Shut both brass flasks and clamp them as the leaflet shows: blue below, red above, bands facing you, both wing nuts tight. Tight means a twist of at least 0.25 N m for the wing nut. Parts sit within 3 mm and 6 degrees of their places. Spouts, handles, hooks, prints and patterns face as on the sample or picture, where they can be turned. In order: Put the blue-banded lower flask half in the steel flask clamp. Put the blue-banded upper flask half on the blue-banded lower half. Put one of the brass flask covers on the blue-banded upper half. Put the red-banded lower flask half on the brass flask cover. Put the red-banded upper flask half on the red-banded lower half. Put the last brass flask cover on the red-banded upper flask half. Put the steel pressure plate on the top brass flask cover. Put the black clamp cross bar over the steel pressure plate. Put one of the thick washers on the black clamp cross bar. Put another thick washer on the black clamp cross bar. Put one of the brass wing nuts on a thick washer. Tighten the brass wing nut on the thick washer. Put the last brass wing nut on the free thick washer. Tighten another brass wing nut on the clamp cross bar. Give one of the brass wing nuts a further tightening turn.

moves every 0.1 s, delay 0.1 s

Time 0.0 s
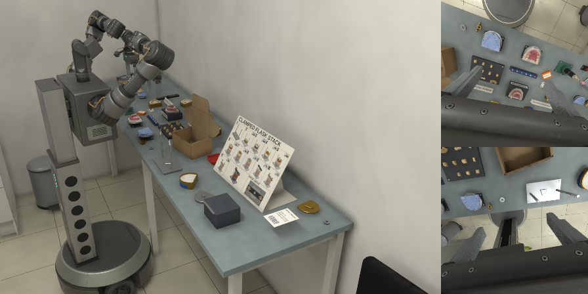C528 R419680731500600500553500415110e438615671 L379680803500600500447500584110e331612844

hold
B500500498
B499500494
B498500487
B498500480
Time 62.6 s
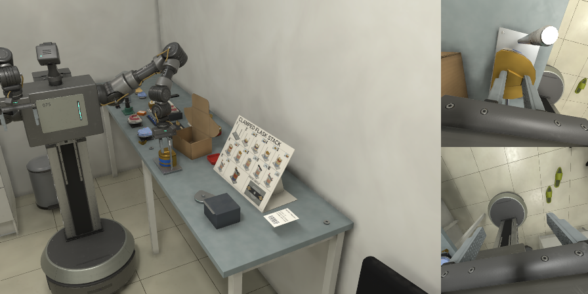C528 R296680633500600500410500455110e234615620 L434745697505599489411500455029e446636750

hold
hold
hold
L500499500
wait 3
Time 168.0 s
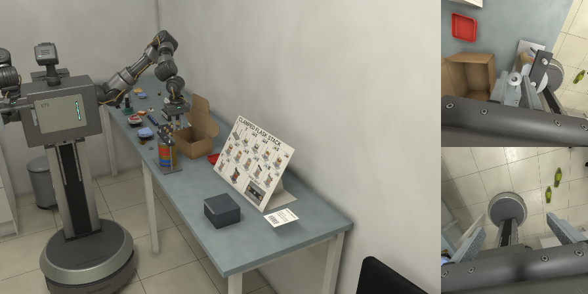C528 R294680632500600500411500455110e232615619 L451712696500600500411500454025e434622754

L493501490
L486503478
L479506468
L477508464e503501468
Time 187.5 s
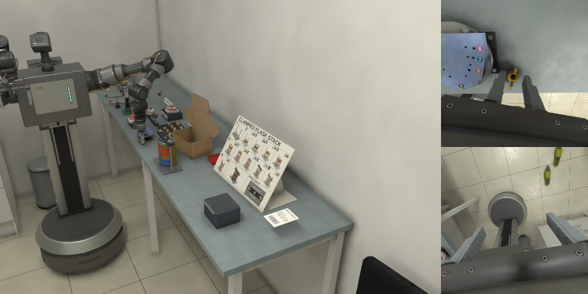C528 R265679691500600500411500455110e203615678 L393762757500600501522501402030e424657796

Le500500498
hold
L499500500500500500477
hold
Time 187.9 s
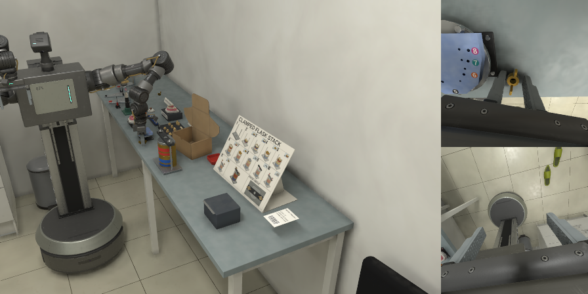C528 R265680691500600500411500455110e203615678 L393764757500600500522500402030e424658795

L500500500
hold
hold
hold
L500486499
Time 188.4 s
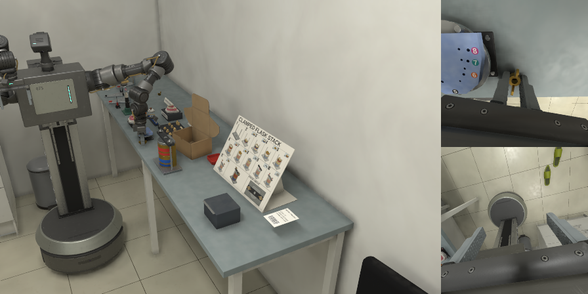C528 R265680691500600500411500455110e203615678 L393764757500600501522500402019e424658795

L500472497
L500457495
L501449493
L510449484
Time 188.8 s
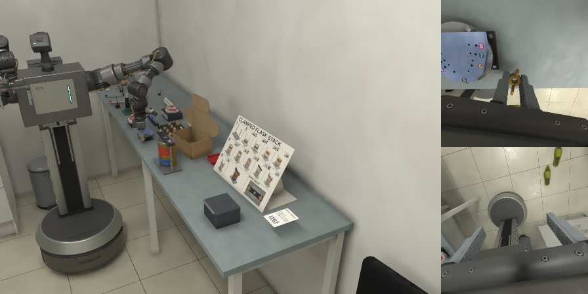C528 R265680691500600500411500455110e203615678 L393754756500600500522500402019e422652798

L520455474
L527464466
L531468461e492484484
L532471459e492486478
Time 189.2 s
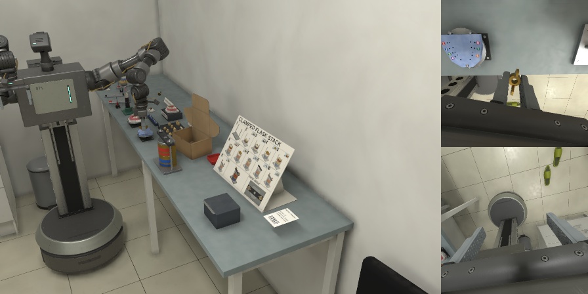C528 R265680691500600500411500455110e203615678 L400736747500600501522501402019e417640799

L532472459499500500500
L532472459
L532472459
L532473460
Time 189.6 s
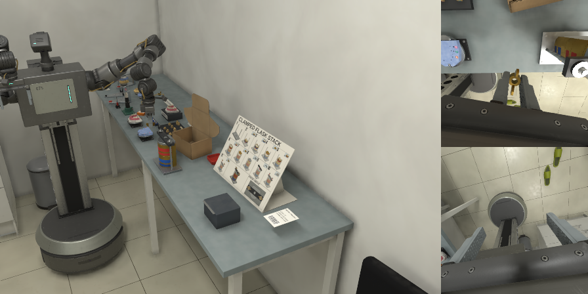C528 R265680691500600500411500455110e203615678 L412724730499600500522500402019e413634789

L530475462
L524479469
L518484477
L510491488
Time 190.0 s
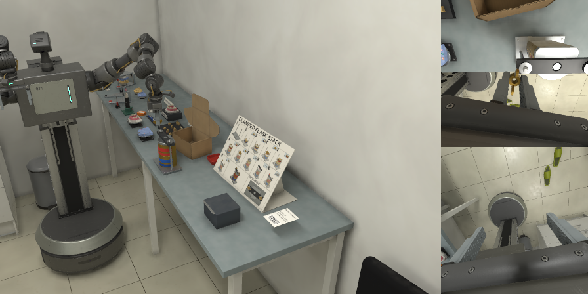C528 R265680691500600500411500455110e203615678 L424714715499600500522500402019e407630774

hold
hold
hold
hold
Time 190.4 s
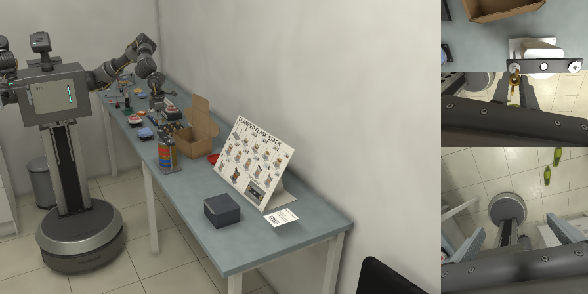C528 R265680691500600500411500455110e203615678 L427712712500600500522500402019e405629771

L500507500
L500515500
L500518501
L501515500
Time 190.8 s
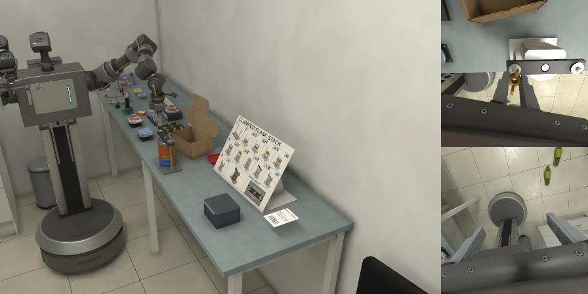C528 R265680691500600500411500455110e203615678 L426715712500600500522500402019e406631771

L500509501
hold
hold
hold
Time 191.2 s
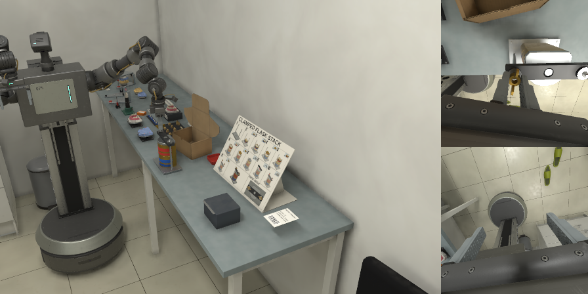C528 R265680691500600500411500455110e203615678 L427719712500600500522500402019e407633771

hold
hold
L500501500
L500503499
L499505500
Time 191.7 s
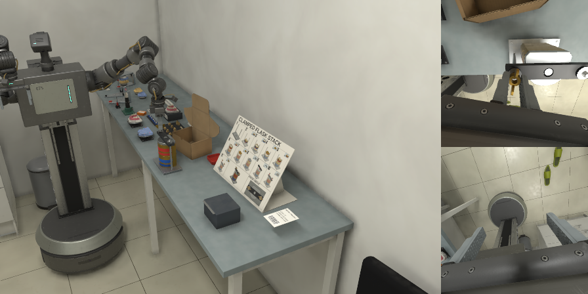C528 R265680691500600500411500455110e203615678 L427719712500600500522500402019e407633771

L499505500
L500504500
L500502500
hold
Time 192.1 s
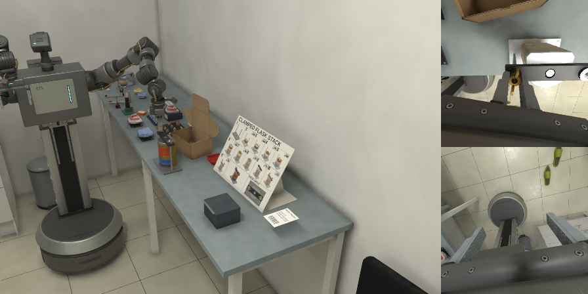C528 R265680691500600500411500455110e203615678 L426721712500600500522500402019e408634771

hold
L500501500500516500500
L500501500500534500500e498498499
L500501500500548500500e500501499
L500501500500555500500e500501500
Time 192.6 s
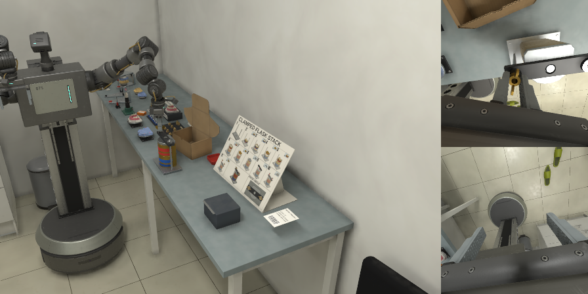C528 R265680691500600500411500455110e203615678 L426721712500600500501500400019e407633770

L500501500500559500500e500500500
L500501500500560500500e501501500
L500501500500560500500e501501500
L500501500500559500500e501501500
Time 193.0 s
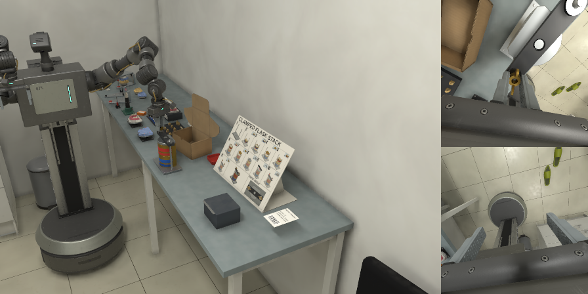C528 R265680691500600500411500455110e203615678 L426721712500600500429500430019e407633770

L500501500500553500500
L500501500500543500531e499498500
L500501500500527500500
hold
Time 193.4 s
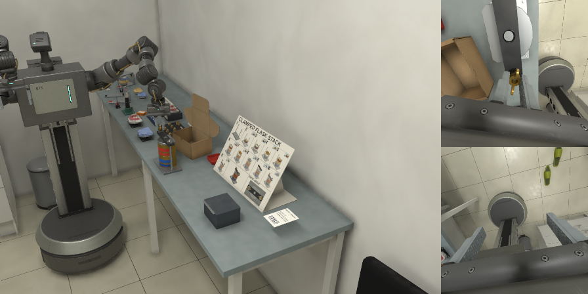C528 R265680691500600500411500455110e203615678 L427721712500600500400500495019e407633770

hold
hold
hold
hold
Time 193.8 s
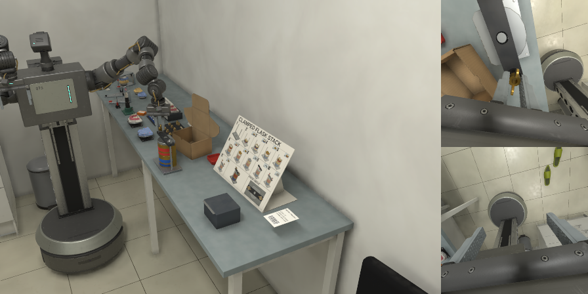C528 R265680691500600500411500455110e203615678 L427721712500600500400500505019e407632770

hold
hold
hold
L501498500
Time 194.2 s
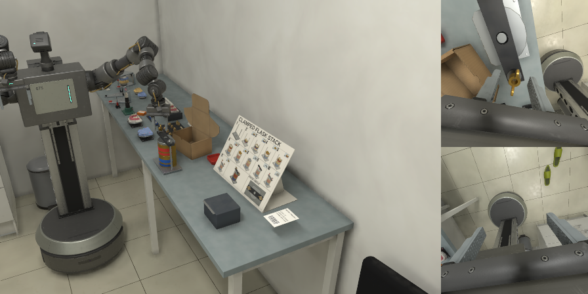C528 R265680691500600500411500455110e203615678 L427721712500600500400500504050e407633770

L505493499e500501501
L509488501e502503502
L511490509
L511496517
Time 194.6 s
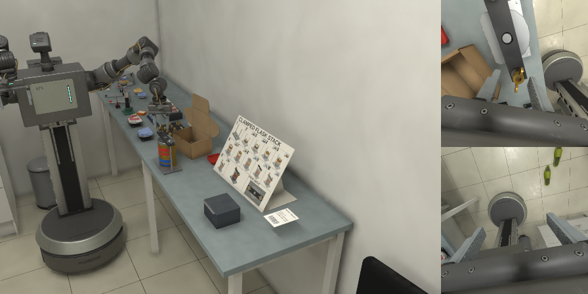C528 R265680691500600500411500455110e203615678 L429718712500600500400500504050e407633770

L514499517
L518500510
L519500498
L517501487
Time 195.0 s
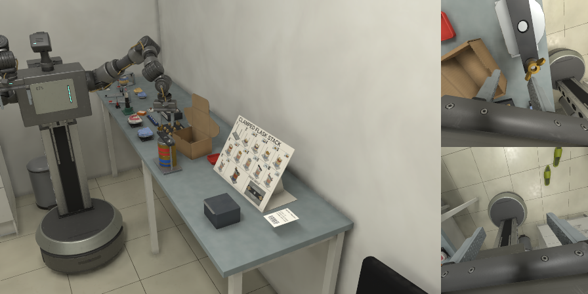C528 R265679691500600500411500455110e203615678 L435717718500600500400500504050e409633774

L511501478
L504501474e494510474
L495500476e498512480
L487500479499500499500e501512487
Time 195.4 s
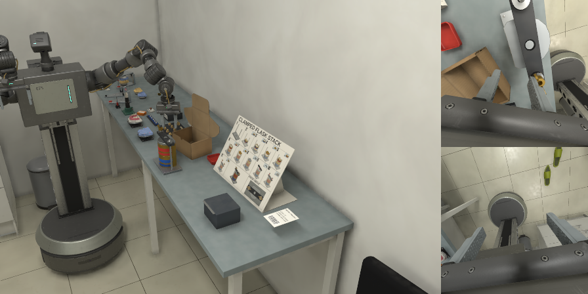C528 R265679691500600500411500455110e203615678 L438717710500600500400500504050e406636765

L482500489e501503499
L480500500
L482499512
L486499520
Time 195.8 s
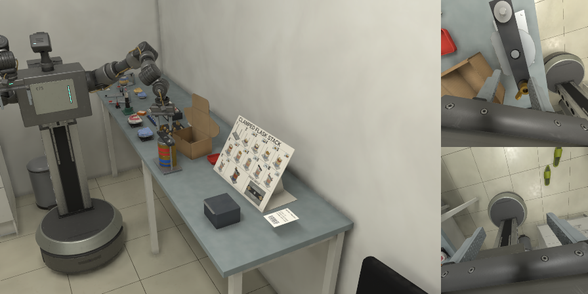C528 R265680691500600500411500455110e203615678 L432718707501600500400501505049e407638763

L495500525
L503500526
L511500522
L517500514
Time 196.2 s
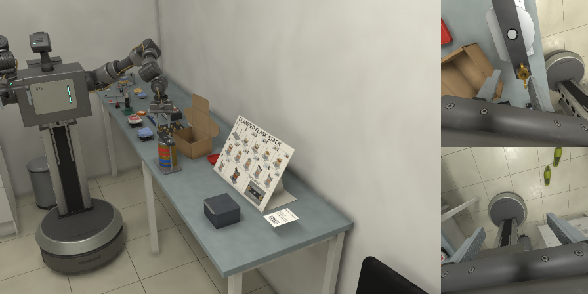C528 R265680691500600500411500455110e203615678 L431718715501600499400501505050e410636773

L520500502
L519501491
L513501480
L506501475
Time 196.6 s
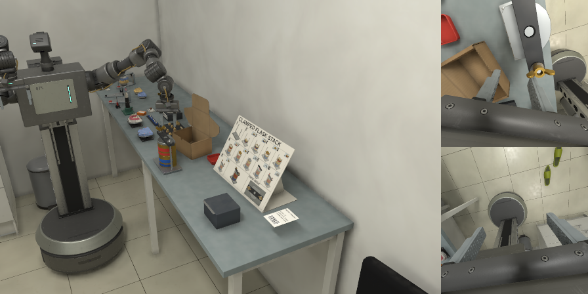C528 R265680691500600500411500455110e203615678 L438718715500600500400500505050e410637772

L497500475
L489500478
L482500486e498502494
L480500497e503501505
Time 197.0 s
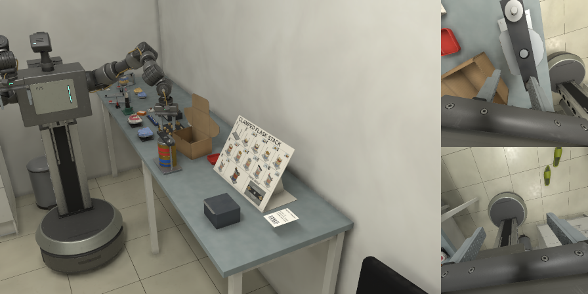C528 R265680691500600500411500455110e203615678 L436718706501600500400501505050e407638762

L482500509
L486499518
L493500525e506490527
L501500527
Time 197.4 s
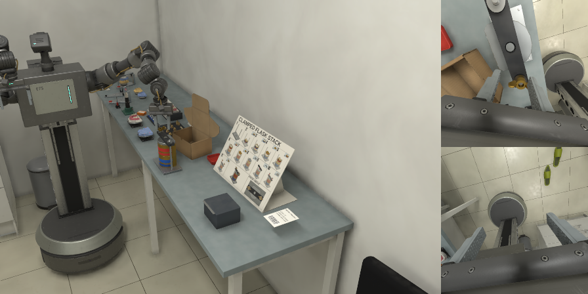C528 R265680691500600500411500455110e203615678 L430718710501600499400501505050e409638767

L509500524
L516500516
L520500504
L519500493
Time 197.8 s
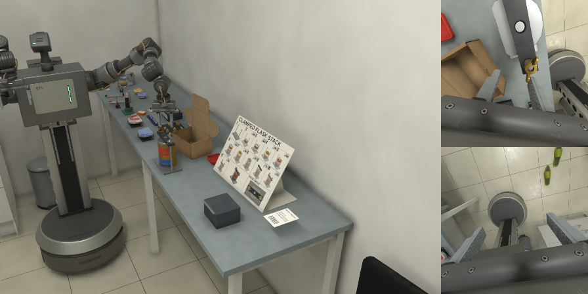C528 R265679691500600500411500455110e203615678 L434718718500600499400500505050e411636775

L515501482
L508501476
L499501475
L491500476e495507480
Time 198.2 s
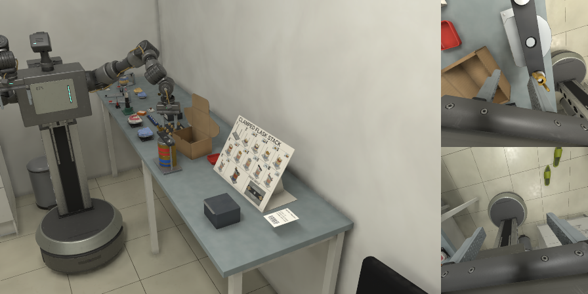C528 R265679691500600500411500455110e203615678 L439718711500600500400500505050e408637767

L484500484
L480500494
L481499507
L484499516
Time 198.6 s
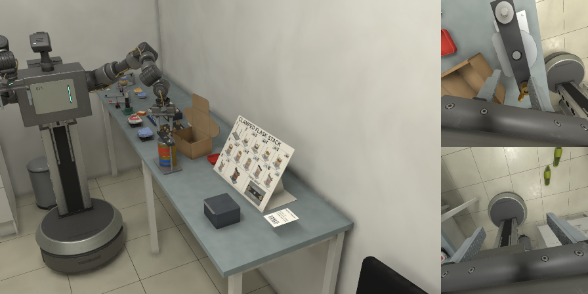C528 R265680691500600500411500455110e203615678 L433719706501600500400501505049e407638763

L491499523
L499499526
L508500524
L515500519e502497511
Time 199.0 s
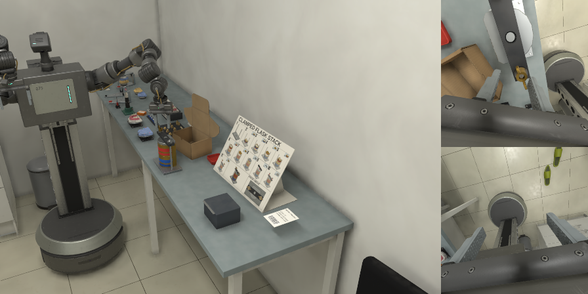C528 R265680691500600500411500455110e203615678 L430718714501600499400501505050e410637772

L519500507e498498498
L520500496e496500487
L516501484
L510501477
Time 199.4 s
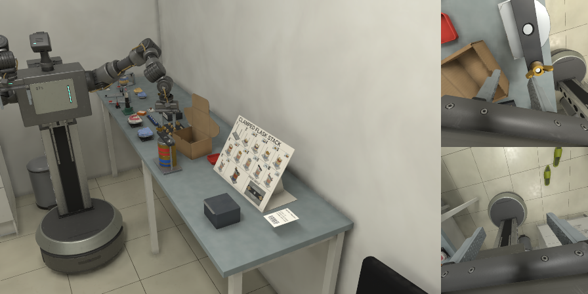C528 R264679691500600500411500455110e203615678 L437718716500600500400500505050e410636773

L501501474
L494501476e493507478
L493500484500500500500e496506486
hold
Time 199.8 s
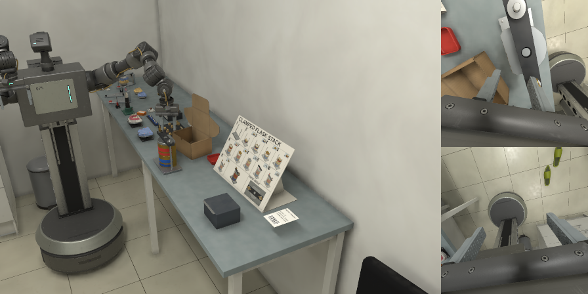C528 R265680691500600500411500455110e203615678 L437719707500600500400500505050e407638763

hold
hold
hold
hold
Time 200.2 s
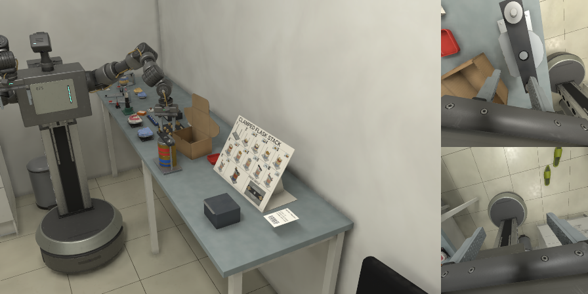C528 R265679691500600500411500455110e203615678 L437719707500600500400500505050e407639762

L500489499e500501499
L500478502500498500500e500500500
L501475515500491500500e503493513
L502481530500481500500e505486529
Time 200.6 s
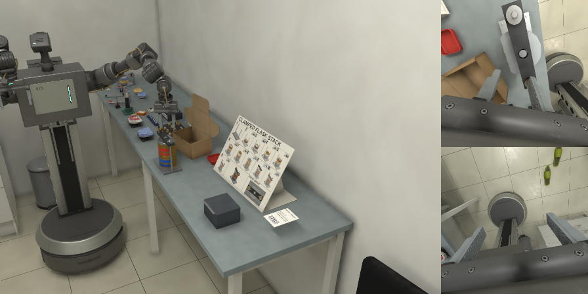C528 R265680691500600500411500455110e203615678 L437713707500600500400500503050e407639762

L503491543500473500500e509484544
L503500551500468500500e510487551
L504505553500466500500e508489553
L504507554500466500500e505490552
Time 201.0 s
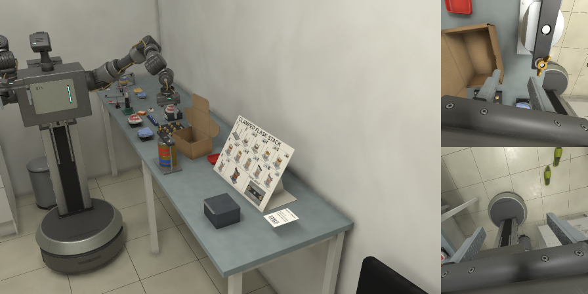C528 R265680691500600500411500455110e203615678 L438710725501600500406501465050e410633777

L503506552500466501500e503494549
L503506553500466501500e501496548
L504505551500467500500e498496544
L503505548501469500490e497497541
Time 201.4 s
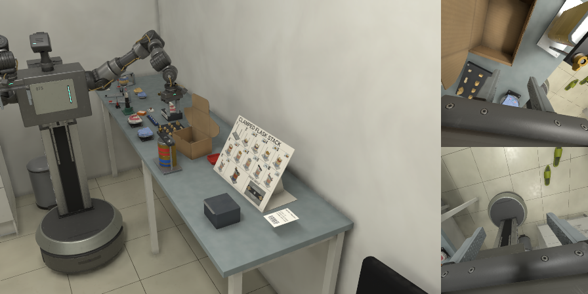C528 R265680691500600500411500455110e203616678 L440713746500600499433500426050e412631798

L502504538501475500500e498500532
L502503528501481500500e498501522
L501501515501490500500e498499511
Le498499503
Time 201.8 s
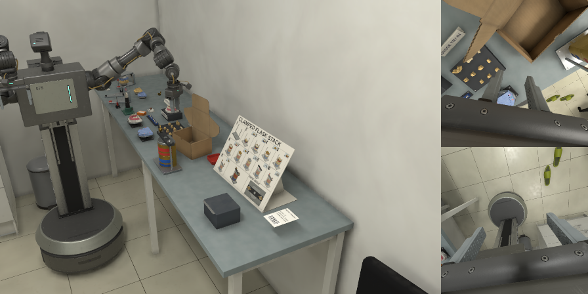C528 R265680691500600500411500455110e203615678 L441715760500600500461500408040e411631813

L500500500500500500500
hold
hold
hold
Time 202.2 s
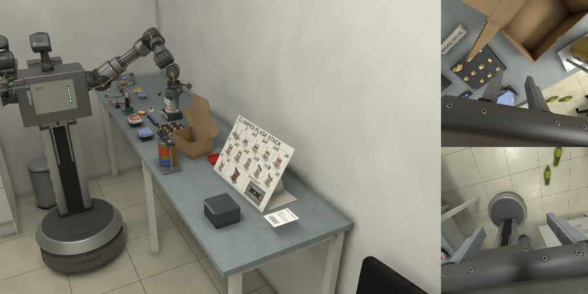C528 R265680691500600500411500455110e203616678 L441715761500600500461500408040e411631814

hold
hold
B496500500
B484500500
B467500500
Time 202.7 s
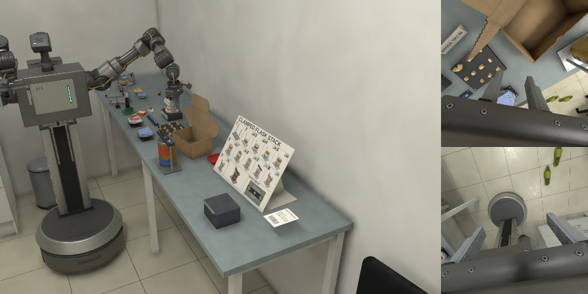C528 R265680691500600500411500455110e203615678 L441715761500600500461500408040e411631814

B455500500
B451500500
B456500500
B467500500
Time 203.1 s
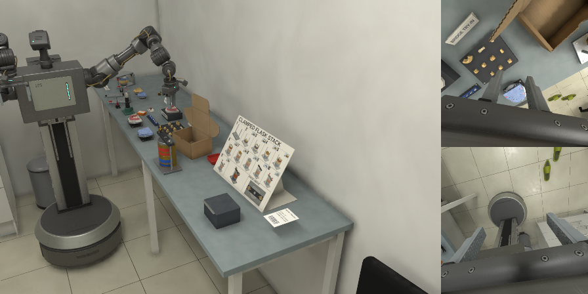C528 R257679707500600500411500455110e195615693 L433714776500600500461500408040e403631829

B484500501
B496500508
B497500522
B493500540
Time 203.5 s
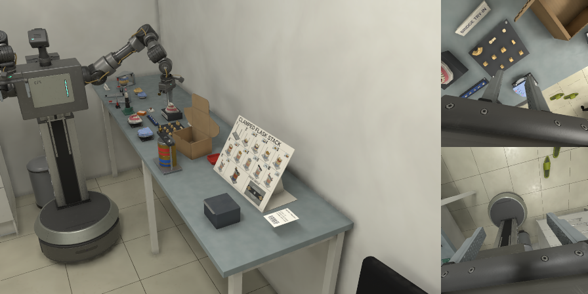C528 R253679714500600500411500455110e192615701 L429715785500600500462500408040e399631838

R500498505 L499499505 B490499555
L499498508 B488499565
B487499570
B487499569
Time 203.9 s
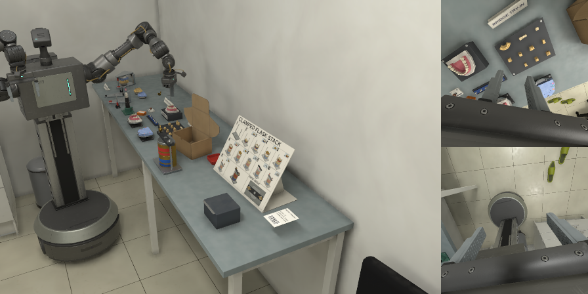C528 R266679718500600500419500442110e207615696 L430715814500600500476500403040e391631862

B488499563
B490499553
B493500539
L500500499 B496500523
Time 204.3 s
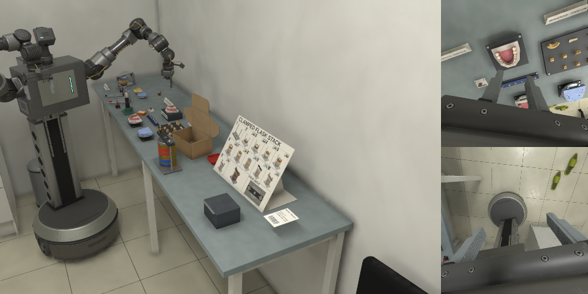C528 R281680726500600500431500428110e227615693 L423715851500600500494500400040e377631891

L501500497
R500501496 L501500495
R499501497
hold
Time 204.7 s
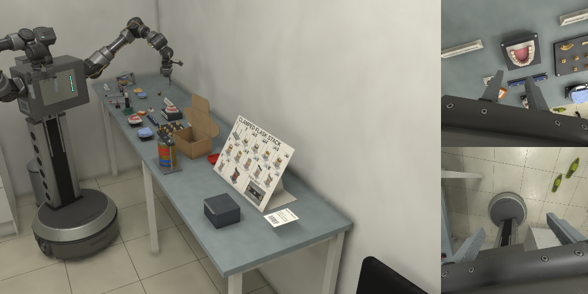C528 R284680728500600500434500425110e231615693 L421715858500600500498500400040e373631896

hold
hold
hold
hold
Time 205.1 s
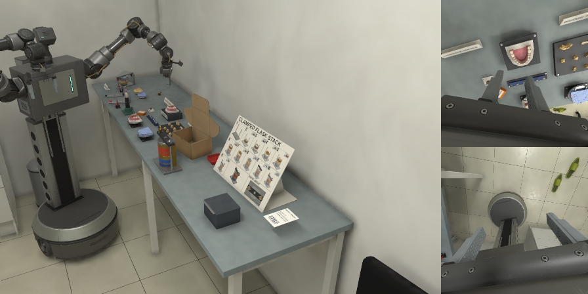C528 R283679728500600500434500425110e231616693 L421715858500600500498500400040e373631896

hold
hold
L496503512500496500500e493497507
L492505526500491500500e488499518
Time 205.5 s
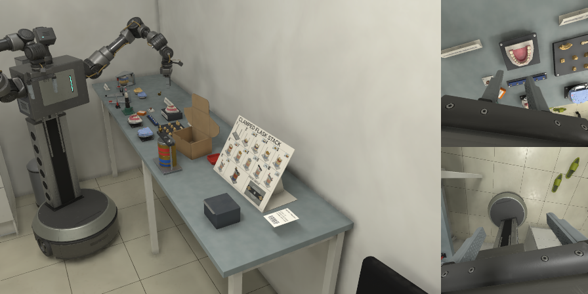C528 R283680728500600500434500425110e231616693 L421715858500600500498500400040e373631896

L487508540500486500500e483506531
L484510548500483500500e479507535
L483512553500481500500e476509536
L483511554500480500500e474509535
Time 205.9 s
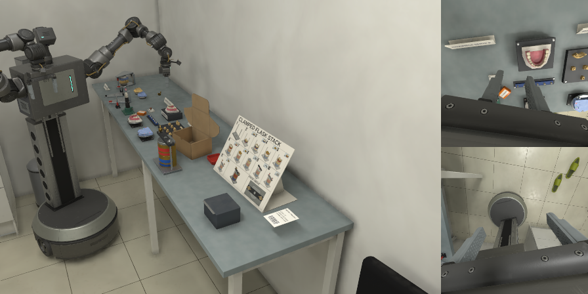C528 R283680728500600500434500425110e231616693 L417718872500600500516500401040e367632906

L483512554500480500500e473504529
L482512555501480500500e472501525
L482511555501480500500e472503523
L482511555501480500500
